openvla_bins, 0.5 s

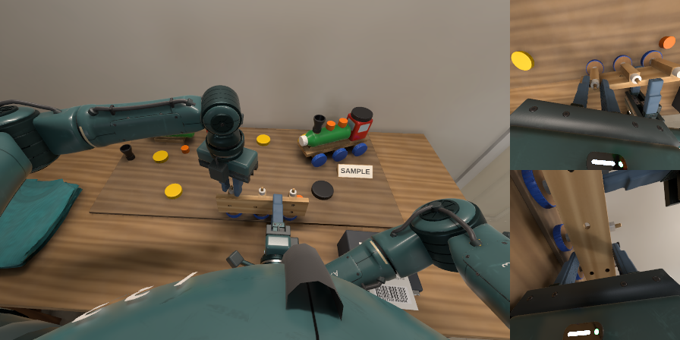R 50 88 544, 6 -75 65, 0 -65 -76, 59. L -53 41 530, 1 65 76, 90 32 -28, 21. Base. Head 10 49. Camera 529, 0 -66 -75

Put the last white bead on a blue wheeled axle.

128 128 128 128 128 128 115 124 117 119 128 128 127 49 128 128 128 128 128
